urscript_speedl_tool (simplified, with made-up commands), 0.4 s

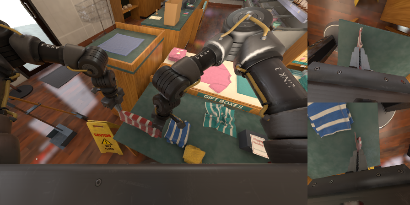R 29 492 206, -7 100 -2, -42 -5 -91, 3. L -195 492 307, 3 100 -7, 41 5 91, 3. Base. Head 0 54. Camera 1504, 0 81 58, 100 0 0

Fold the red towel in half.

right: speedl(in_tool([-0.001, 0.001, -0.018, 0.00, 0.00, 0.00]), a=5)
right: rq_move(247)
left: speedl(in_tool([-0.001, -0.001, -0.018, 0.00, 0.00, 0.00]), a=5)
left: rq_move(247)
set_base([0.000, 0.000, 0.000])
set_head([0.00, 0.00])
